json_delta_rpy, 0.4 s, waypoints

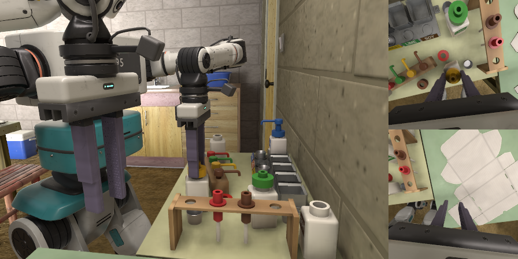R 375 -306 184, 0 0 -100, 0 -100 0, 34. L 358 14 107, 0 0 -100, 18 -98 0, 45. Base. Camera 649 -574 359, -44 87 -23, 90 44 -3

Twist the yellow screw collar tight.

{"right": {"position": {"x": 0.1, "y": 0.7, "z": -0.7}, "rotation": {"roll": 0.1, "pitch": 0.1, "yaw": 0.0}}, "left": {"position": {"x": 0.4, "y": 0.2, "z": -4.3}, "rotation": {"roll": 0.0, "pitch": 0.0, "yaw": -55.0}, "grip": 0.28}}
